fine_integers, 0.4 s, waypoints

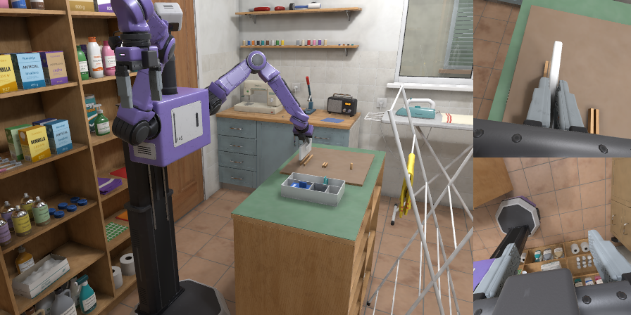R 339 -466 535, 0 0 -100, 0 -100 0, 94. L 417 639 136, -2 70 -71, 100 2 0, 12. Base. Camera 956 -1131 690, -45 83 -33, 88 47 -2
33946,-46639,53465,31395,-2,17,9400,41703,63922,13604,-17434,-17764,-7116,1174,0,0,0

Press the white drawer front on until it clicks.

33981,-46708,53427,31408,-5,5,9400,42204,47732,14861,-17418,-17769,-7130,0,2,-1,2
